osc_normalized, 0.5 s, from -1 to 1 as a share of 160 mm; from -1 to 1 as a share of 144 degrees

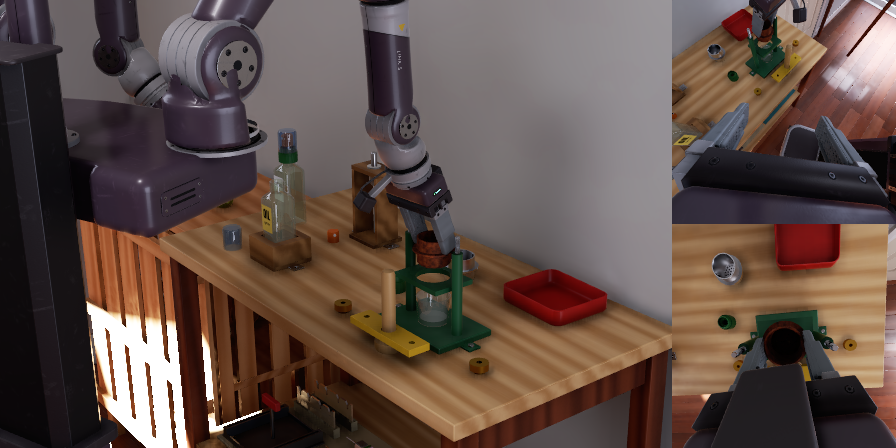R 443 -293 157, 36 -10 -93, -28 -96 0, 53. L 281 8 285, 17 -66 -73, -98 -18 -7, 94. Base. Camera -990 -1099 813, 77 53 -36, 56 -83 -3

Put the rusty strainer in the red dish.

[0.501, -0.367, 0.028, 0.000, -0.001, -0.028, 0.09, 0.003, 0.000, -0.001, 0.000, 0.000, 0.000, -1.00, 0.000, 0.000, 0.000]
